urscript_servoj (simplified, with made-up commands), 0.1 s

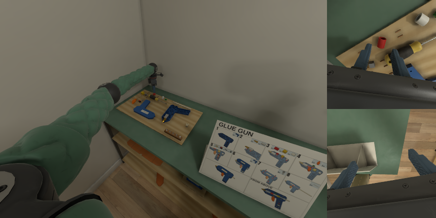R joints 102 81 -89 110 -84 100 -150, 645 -561 1167, 0 0 -100, 0 -100 0, 110. L joints 73 30 -69 39 71 -86 -51, 1048 453 870, 0 0 -100, -85 -53 0, 42. Torso joints 711. Base. Head 20 40. Camera 144 26 1479, 71 26 -65, 34 -94 -1
right: servoj([1.7721, 1.4127, -1.5567, 1.9252, -1.4700, 1.7525, -2.6196])
right: rq_move(0)
left: servoj([1.2745, 0.5190, -1.1978, 0.6784, 1.2401, -1.4990, -0.8932])
left: rq_move(157)
set_torso([0.711])
set_base([0.000, 0.000, 0.0000])
set_head([0.3474, 0.6992])

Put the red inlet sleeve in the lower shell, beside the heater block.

left: servoj([1.2716, 0.5173, -1.1977, 0.6743, 1.2389, -1.4956, -0.8952])
set_base([0.000, 0.000, 0.0001])
